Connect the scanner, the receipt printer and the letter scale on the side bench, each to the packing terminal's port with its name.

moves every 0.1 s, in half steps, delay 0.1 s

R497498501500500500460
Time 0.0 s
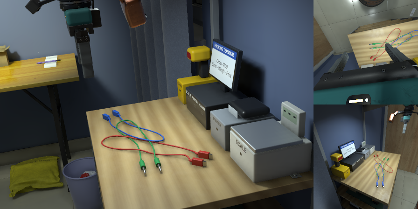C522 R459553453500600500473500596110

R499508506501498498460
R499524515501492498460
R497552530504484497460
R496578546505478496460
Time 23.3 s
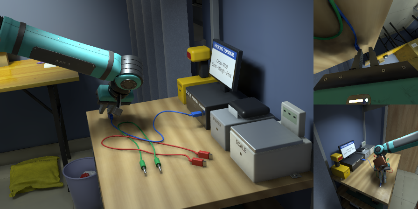C522 R446620556452571552413473458018

R511502506501502498500
R509506505508502481500
R509508505514500465500
R507512504522502450500
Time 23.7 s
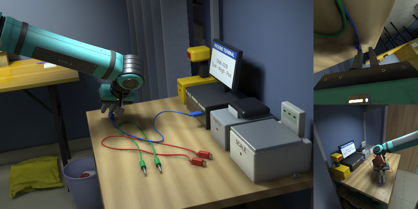C522 R448620557456572554412478458018

R507514504525502445500
R507514504525506441500
R507516504524506442500
R509514505519508451500
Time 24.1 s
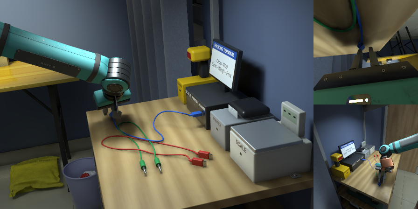C522 R450621558481573566410514458019

R511510506513510464500
R515502506507510479500
R514496508503510490500
R514496508501510498500
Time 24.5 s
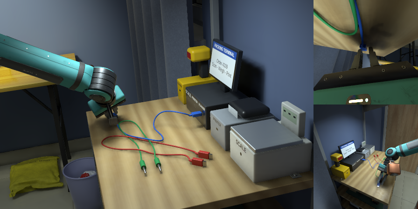C522 R452623559499569572413535465019

R512498507498510504500
R507500504494508515500
R504504502489504528500
R503504499486502538500
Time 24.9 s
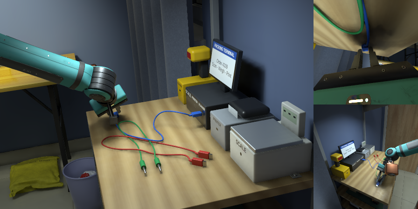C522 R454623561500571571410530469019

R504504497487500541500
R502502496489500537500
R501502498491500529497
R498502499494500520496
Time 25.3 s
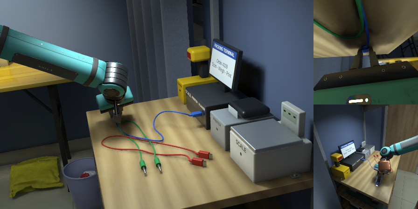C522 R455624560483574565405506468018

R498502499
R498504499
R498506499
R498506499499500497496
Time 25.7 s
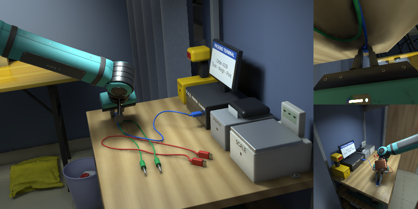C522 R455625560478574564405500468017

R498506499498500499509
hold
hold
R498502499501500498509
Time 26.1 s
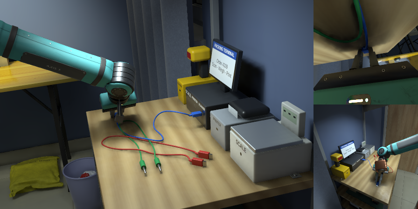C522 R455625560478574564405500468018

hold
hold
hold
R500500500500500500490
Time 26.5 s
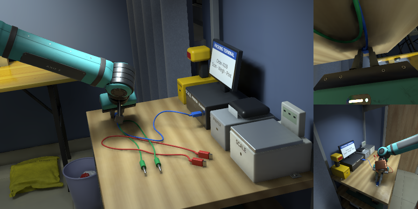C522 R455625560479574564405500468017

R500498500
R500484500
R498466499
R499438502499502497500
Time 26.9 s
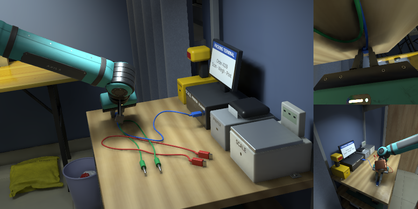C522 R455623560478574564405500468016

R503424504501508498500
R522422514500528500500
R543432525500552500500
R560456536500574500500
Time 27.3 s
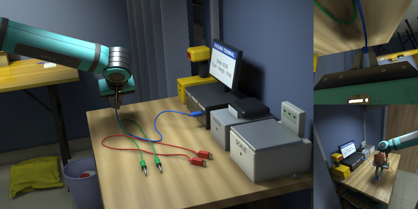C522 R459611562487574566402499482016

R567474540501586498500
R571488538502590496500
R572494536502590496500
R565498530499584497500
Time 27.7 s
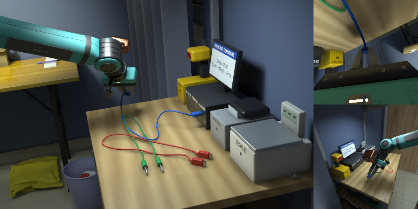C522 R471608569521574563405499533016

R558500527499576497500
R551498523499568497500
R548498521502560496500
R544498519501556498500
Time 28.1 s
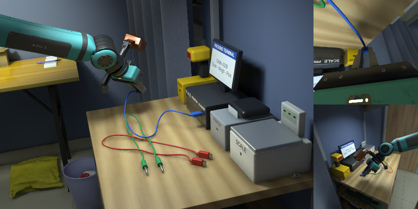C522 R480609574546575548428500569016

R542500518501552498500
R544502519499552497500
R550506520499552497500
R556512523501552498500
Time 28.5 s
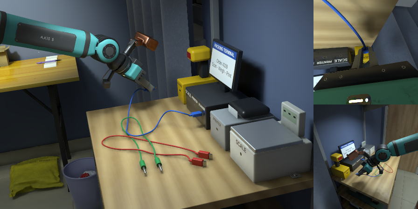C522 R488609577559574532452500588016

R558522522501542498500
R558526519501532498500
R551526516501522498500
R539520512500516500500
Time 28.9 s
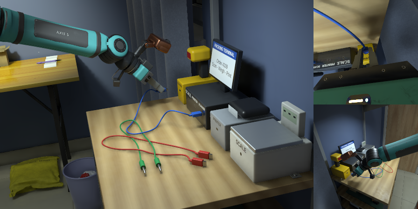C522 R498614581565574518473500596016

R521512507
R508502502
hold
hold
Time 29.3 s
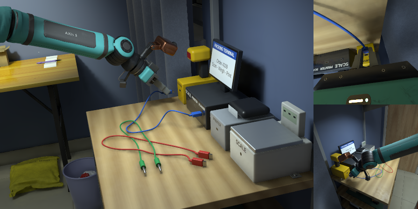C522 R501616583565574516476500597016

hold
R510496494
R520496492501502498500
R526496494
R522496498
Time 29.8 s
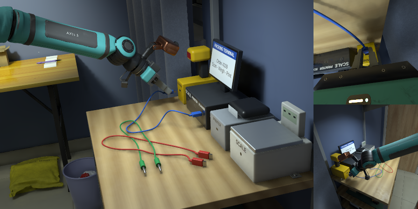C522 R504616582566574515477500597016

R515494501
R512496502
R511498501
R513498500
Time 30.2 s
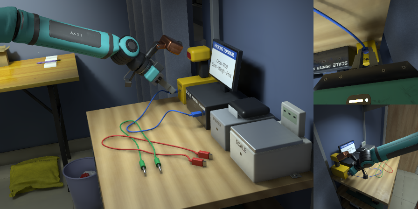C522 R507616582566574515477500597016

R513496500
R519498503
R523498503
R525498504
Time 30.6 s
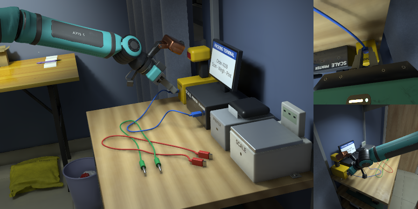C522 R508615583565575515477500597016

R525498504
R517498502
R509498500
R501498498
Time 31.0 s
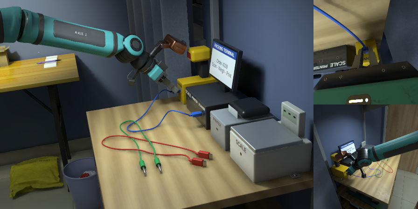C522 R509615583564575515477500597016

R496498498
R495498497
hold
hold
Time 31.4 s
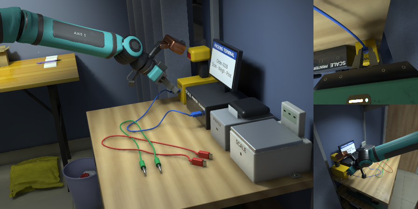C522 R509616583566573516477500597016

R496496498500500500500
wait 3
R496496498500500500517
hold
hold
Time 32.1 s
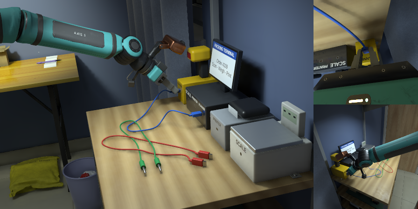C522 R509616583566573516477500597033

R499496497
hold
R491484495
R481466492
R468442488
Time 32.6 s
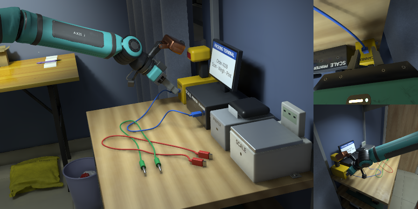C522 R508615583566573516477500597033

R460426481502502501500
R465426454503508504500
R478436418504516505486
R499458379507522508500
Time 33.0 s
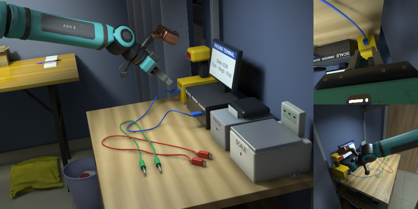C522 R502603578566574515479499598033

R514480355509528509500
R523494342510532510500
R527500340511534508500
R527500340512534507500
